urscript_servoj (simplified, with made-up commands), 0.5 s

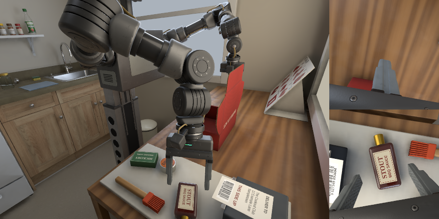R joints 109 30 -133 90 -68 2 34, 589 -381 81, 12 -28 -95, -92 -39 0, 84. L joints 118 29 -121 108 -73 16 74, 510 263 162, 0 11 -99, 100 0 0, 0. Torso joints 748. Base. Camera 733 -659 431, -54 73 -42, 81 58 -5
right: servoj([1.9062, 0.5309, -2.3130, 1.5793, -1.1820, 0.0284, 0.5898])
right: rq_move(59)
left: servoj([2.0567, 0.5100, -2.1106, 1.8894, -1.2736, 0.2821, 1.2923])
left: rq_move(255)
set_torso([0.748])
set_base([0.000, 0.000, 0.0000])

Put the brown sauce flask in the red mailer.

right: servoj([1.9061, 0.5350, -2.3169, 1.5746, -1.1755, 0.0259, 0.5700])
left: servoj([2.0571, 0.5095, -2.1103, 1.8904, -1.2739, 0.2820, 1.2937])
set_base([0.000, 0.000, -0.0005])
